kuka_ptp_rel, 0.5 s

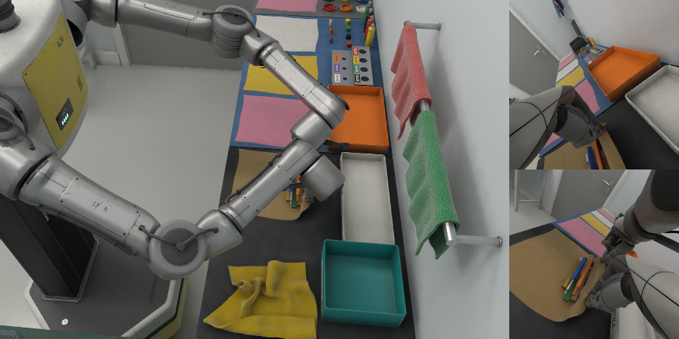R joints 59 29 -54 77 86 -63 -41, 694 -22 56, 0 2 -100, 4 100 2, 0, tips 17 42 136, 18 56 136, 7 48 68, -11 47 60. L joints 75 20 -75 51 -127 105 -48, 697 116 56, 0 2 -100, -4 -100 -2, 0, tips 18 -45 133, 18 -60 134, 7 -48 68, -11 -47 61. Torso joints 704. Base. Camera 608 -766 1036, -5 64 -77, 100 7 0

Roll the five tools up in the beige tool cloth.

R: PTP_REL {A1 -1.70, A2 2.38, A3 -0.27, A4 7.07, A5 -1.96, A6 0.28, A7 4.71}
R: SET_thumb({thumb_x 0.0, thumb_y 0.1, thumb_z 0.0})
L: PTP_REL {A1 0.51, A2 2.97, A3 -2.80, A4 7.58, A5 3.91, A6 1.37, A7 5.06}
L: GRIP(0.5)
